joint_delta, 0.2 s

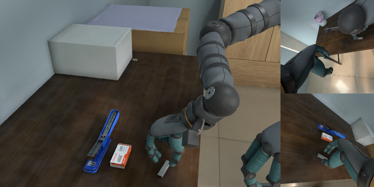R joints 76 15 -87 67 45 -101 114, 552 -129 802, 0 0 -100, 45 -89 0, 25, tips 15 27 125, 23 67 125, 6 67 125, -10 40 66, -22 39 60. L joints 82 41 -72 104 63 -76 41, 509 91 932, 1 0 -100, -94 34 -1, 41, tips 14 -19 124, 24 -75 125, 6 -75 125, -10 -40 66, -22 -39 60. Torso joints 648. Camera 837 229 1277, -44 -72 -54, -85 53 -1

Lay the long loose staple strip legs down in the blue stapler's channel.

R499502500500499502499500t500500500i500500500m500499500l501500500 L501498500499500499501501t500500500i500500500m500501500r500500500l500500500
